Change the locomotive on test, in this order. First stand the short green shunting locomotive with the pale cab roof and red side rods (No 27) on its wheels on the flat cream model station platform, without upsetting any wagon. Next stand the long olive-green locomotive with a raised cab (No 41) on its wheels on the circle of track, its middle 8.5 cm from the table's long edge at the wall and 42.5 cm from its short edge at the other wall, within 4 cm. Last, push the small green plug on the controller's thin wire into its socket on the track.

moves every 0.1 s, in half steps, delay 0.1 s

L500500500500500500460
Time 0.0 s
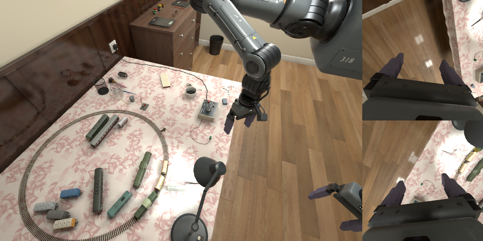C552 R558638350496599486409491460094e519538411 L615643275485599501439489578094e695555280

L511506509497500503460
L525518522493498506460
L543532536488496509460
L556540547485496512473
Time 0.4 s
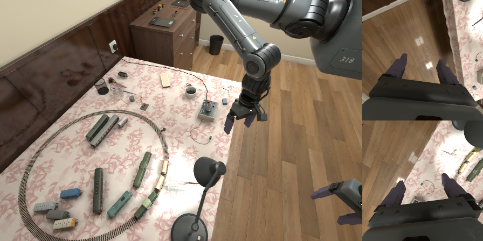C552 R558638350496599486409491460094e519538411 L618646278482598497438490578070e700556279

L562544554483494515500
L563546556482494517500
L563544558482496517500
L565544557481496515500
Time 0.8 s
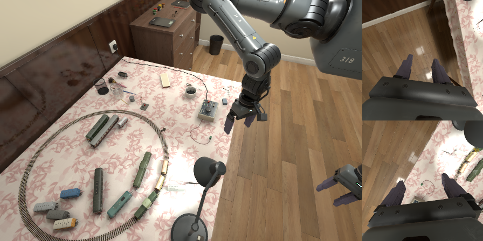C552 R558638350496599486409491460094e519538411 L632656290471594483436494577050e716564278

L565544555481494515500e564544514
L563544556482494517500e569544519
L554536547485496514500e571544524
L540526535490498509500e563540526
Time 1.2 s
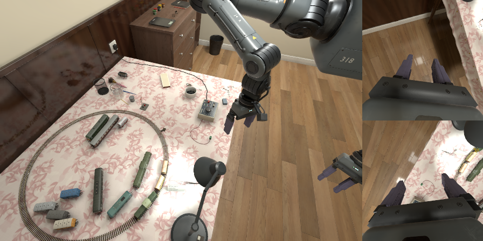C552 R558638350496599486409491460094e519538411 L646665303461587469434496575050e731574280

L528520526491498506500e549528520
L525518524491498506500e526512512
L525518524492498508500
L524516520492498508500
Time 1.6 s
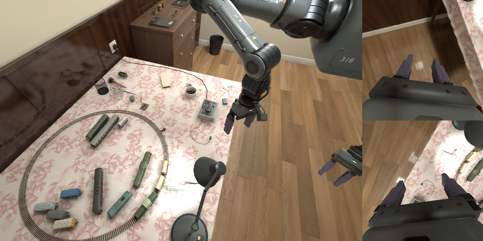C552 R558638350496599486409491460094e519538411 L653670309457582463433498574050e742580285

L522514519494498508500e472512497
L521514517494498508500e503550520
L524514518491498506500e523576537
L523514517491496506500e520578544
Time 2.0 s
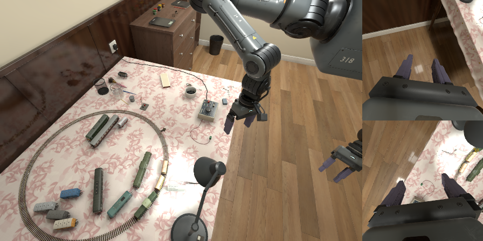C552 R558638350496599486409491460094e519538411 L659674314454578459432498573050e739584286

L529520523490496509500e521584556
L542530534485496512500e541598582
L550532538485494512500e554586593
L539522531486496510500e550556578
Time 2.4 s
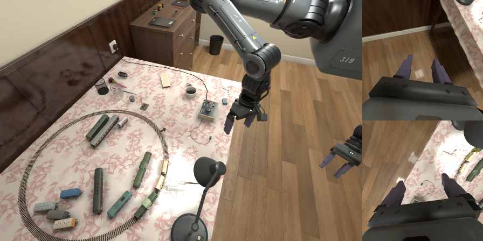C552 R558638350496599486409491460094e519538411 L667679321450572452430499571050e746602298

L523512517489498507500e533532551
Le515514523
L501502502
hold
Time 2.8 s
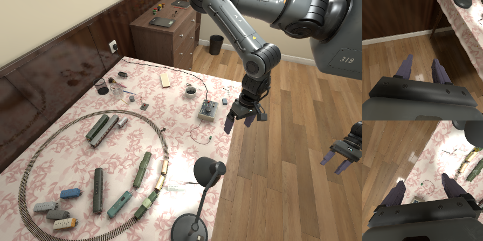C552 R558638350496599486409491460094e519538411 L672681324448567447429501570050e754610310

hold
B500499500
B500495502
B501490504
B502484505
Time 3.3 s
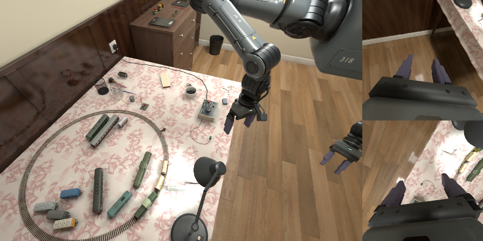C552 R558638350496599486409491459094e518538411 L671681324448567447429501570050e753610311

B502478506
B503472509
B503467511
B504462512
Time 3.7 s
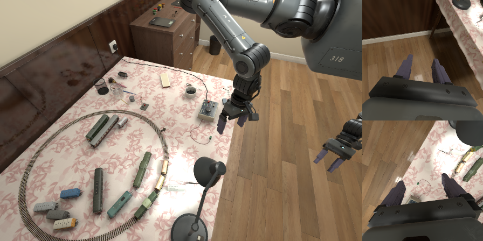C552 R550638350497599486410491457094e509538410 L664681327449567446427500569050e745610315

B504457513
B505453515
B506449517
B506445518
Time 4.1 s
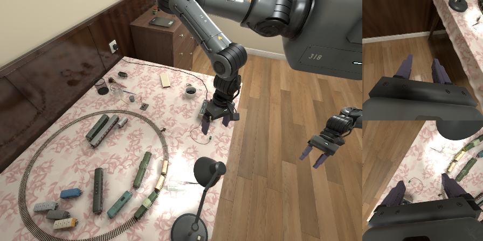C552 R533638350497599486412491454094e490538408 L648681331451567444425500566050e730610322

B506441519
L498500501 B507438520
B507436521
B507433521
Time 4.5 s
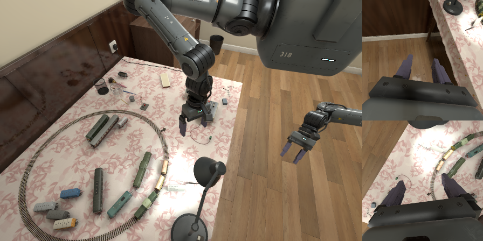C552 R507638347498599486415491448094e456538402 L623681337455567441420500560050e702610335

B507431522
B508430522
B508430523
B508429523
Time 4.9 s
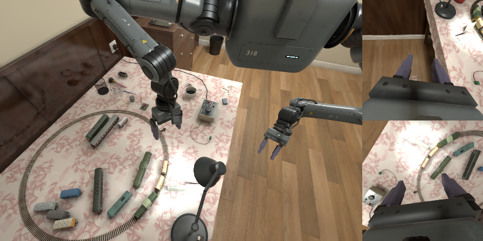C552 R483638344499599485418491443094e433538396 L599681340459567438417500556050e682610342

B508429523
B508429523
B508430522
B508432522
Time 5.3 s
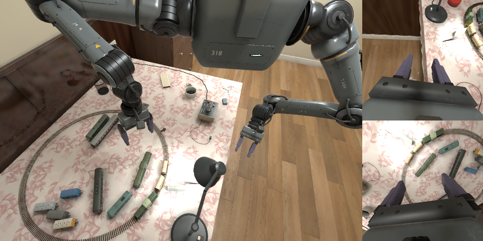C552 R456638338500599485423491437094e402538387 L572681342464567435413500549050e655610350

B507434521
B507436521
B507438520
B506441519
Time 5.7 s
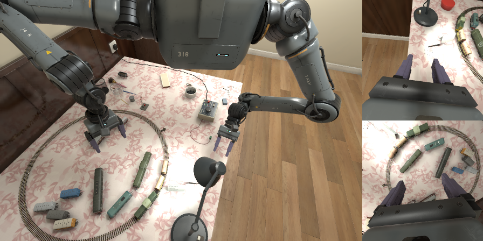C552 R430638330501599485427491432094e373538376 L546681343468567433410500543050e628610356

B506445517
B505449516
B505454515
B504458514
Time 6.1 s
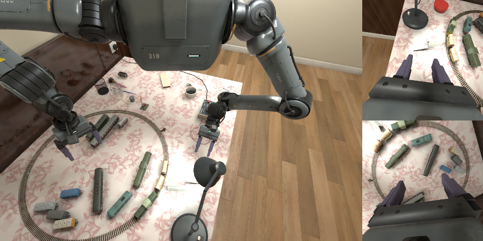C552 R410638323502599485431491428094e350538365 L524681342472567431408500538050e606610360

B504463512
B503468510
B503473509
B502478507
